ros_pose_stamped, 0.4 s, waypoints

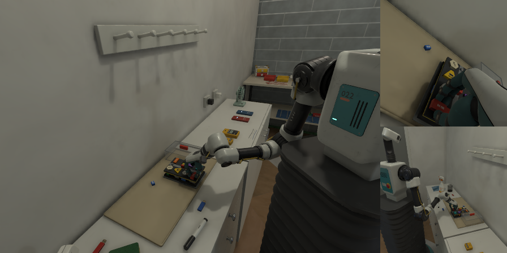R 370 -367 886, 3 -1 -100, 71 -70 3, 13, tips 15 32 124, 23 60 126, 7 61 125, -10 43 56, -22 42 51. Base. Camera 558 311 1487, -23 -86 -45, -96 27 -3
pose: {position: {x: 0.3698, y: -0.3668, z: 0.8856}, orientation: {x: 0.922, y: 0.387, z: 0.010, w: 0.010}}
gripper: {position: 0.0131}
thumb: {thumb_x: 0.0148, thumb_y: 0.0320, thumb_z: 0.1240}
index: {index_x: 0.0234, index_y: 0.0597, index_z: 0.1256}
middle: {middle_x: 0.0065, middle_y: 0.0606, middle_z: 0.1250}
ring: {ring_x: -0.0101, ring_y: 0.0432, ring_z: 0.0557}
little: {little_x: -0.0220, little_y: 0.0419, little_z: 0.0509}
base: {forward: 0.0000, left: 0.0000, turn_left: 0.000}

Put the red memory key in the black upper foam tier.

pose: {position: {x: 0.3700, y: -0.3667, z: 0.8856}, orientation: {x: 0.922, y: 0.387, z: 0.010, w: 0.010}}
gripper: {position: 0.0133}
thumb: {thumb_x: 0.0148, thumb_y: 0.0304, thumb_z: 0.1240}
index: {index_x: 0.0236, index_y: 0.0603, index_z: 0.1257}
middle: {middle_x: 0.0066, middle_y: 0.0611, middle_z: 0.1250}
ring: {ring_x: -0.0102, ring_y: 0.0435, ring_z: 0.0556}
little: {little_x: -0.0216, little_y: 0.0419, little_z: 0.0508}
base: {forward: 0.0001, left: 0.0000, turn_left: 0.000}
